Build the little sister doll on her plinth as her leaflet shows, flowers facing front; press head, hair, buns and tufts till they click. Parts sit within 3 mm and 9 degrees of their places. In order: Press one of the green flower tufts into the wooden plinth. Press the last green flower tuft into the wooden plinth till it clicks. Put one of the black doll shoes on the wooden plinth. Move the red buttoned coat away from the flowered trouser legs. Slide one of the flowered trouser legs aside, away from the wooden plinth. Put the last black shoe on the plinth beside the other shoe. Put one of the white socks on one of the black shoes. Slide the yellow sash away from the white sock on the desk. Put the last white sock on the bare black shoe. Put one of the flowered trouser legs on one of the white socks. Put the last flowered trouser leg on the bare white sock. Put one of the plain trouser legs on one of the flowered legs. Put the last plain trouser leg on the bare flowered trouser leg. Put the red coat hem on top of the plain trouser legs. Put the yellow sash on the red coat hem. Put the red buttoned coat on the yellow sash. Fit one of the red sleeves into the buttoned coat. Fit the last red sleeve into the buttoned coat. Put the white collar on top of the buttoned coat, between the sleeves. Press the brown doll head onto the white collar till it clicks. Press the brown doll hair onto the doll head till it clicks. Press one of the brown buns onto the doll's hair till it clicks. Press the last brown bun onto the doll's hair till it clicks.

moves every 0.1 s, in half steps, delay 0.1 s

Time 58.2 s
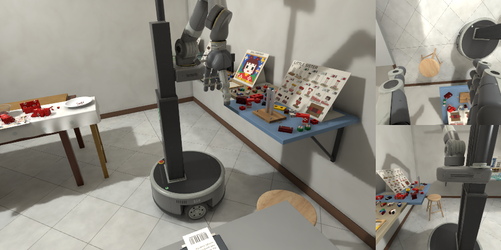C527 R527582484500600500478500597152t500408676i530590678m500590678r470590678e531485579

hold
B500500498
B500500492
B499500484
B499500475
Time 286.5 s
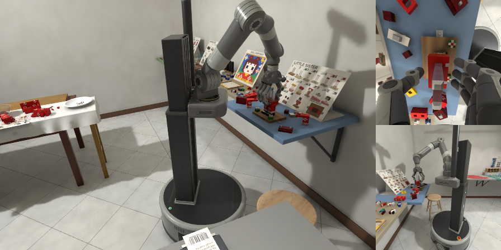C527 R616632583502600500406502465076t500449676i530549678m500548678r470549679e563513516

hold
hold
hold
hold
R500486500
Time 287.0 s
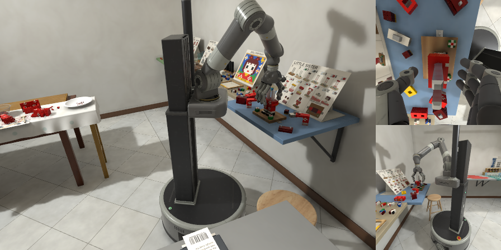C527 R616632583502600500406502465097t500438676i530560678m500559678r470559678e563513516

R500468500
R502458523502514501500
R506462561503536504500
R511474590501550503500e545496553
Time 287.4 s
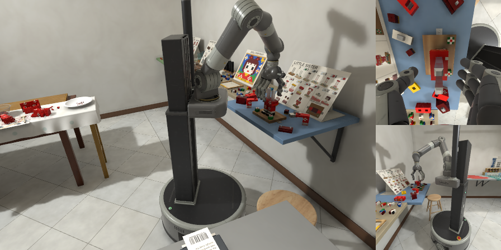C527 R616625587502600501404502473097t500438676i530560678m500559678r470559678e560511517

R514490603500558504500e558504562
R521506597501558503500e561510570
R531520587500552500500
R541532580499546497500
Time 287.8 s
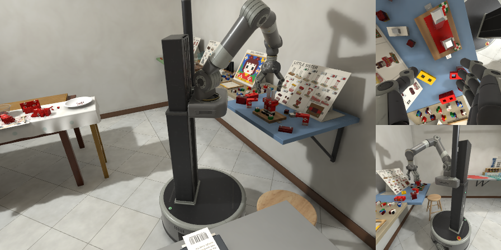C527 R620624608499600500401499516098t500438676i530560678m500559678r470559678e572511531

R554552571499542493500
R561570566499540493500
R552574566502540496500
R538568568504540500500
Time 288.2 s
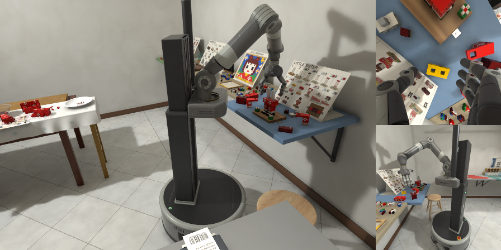C527 R632636624501600498412502547098t500438676i530560678m500559678r470559678e587519547

R519556547504528502500e545548536
R508544520503512499500e529532514
R504524502
R500506500501500498500
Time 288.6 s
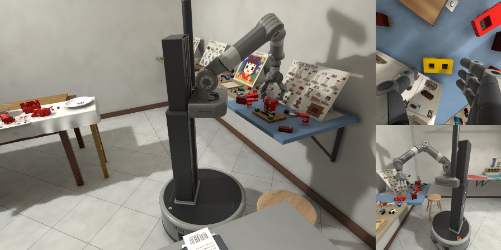C527 R636647632500600499422500562098t500438676i530560678m500559678r470559678e597529556

hold
R501500498
hold
hold
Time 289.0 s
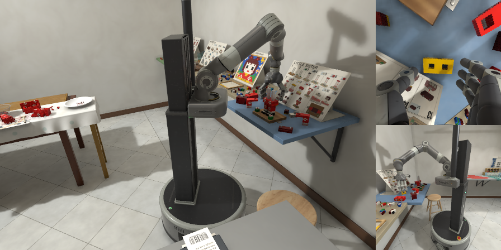C527 R636648632500600500422500562098t500438676i530560678m500559678r470559678e598529556

R500512500
R500522500502500501500
R500526500
R501524498
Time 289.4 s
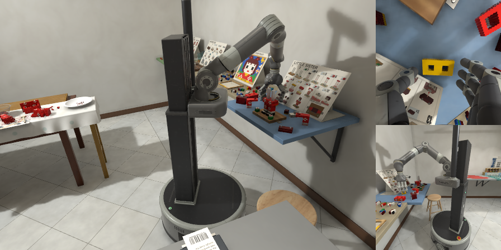C527 R636651632500600500421500562098t500438676i530560678m500559678r470559678e599530556

R498520499
R498516499
R500512500
R500510500
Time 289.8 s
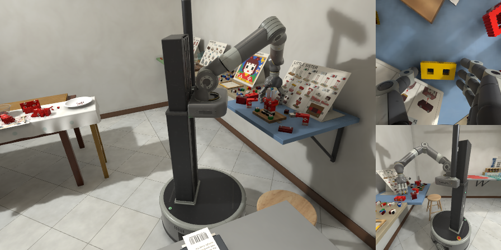C527 R635655632500600500421500562098t500438676i530560678m500559678r470559678e600532556

hold
Rm500501500
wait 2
R500502500t500505500i500496500m500496500r500497500
R500500500t500512500i500488500m500489500r500489500
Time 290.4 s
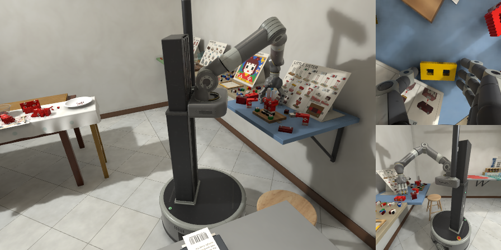C527 R636655632499600501421499562097t500438676i530560678m500559678r470559678e601533556

Rt500501500i500500499m500500499r500501500
Rt500502500i500499500m500499500r500499500
Rt500504500i500500501m500499500r500499500
Ri500497500
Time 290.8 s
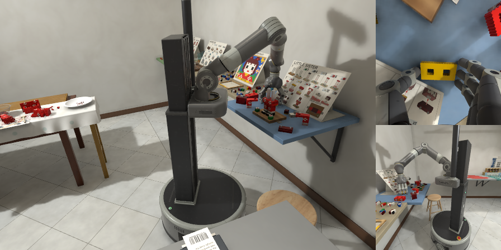C527 R636655632500600501421499562089t500443676i530556678m500556678r470555678e601533556

Rt500506500i500496500m500497500r500497500
Rt500505500i500495500m500496500r500496500
Rt500505500m500494500r500496500
Rr500496500
Rt500506500i500497500m500494500
hold
Rt500506499i500497500
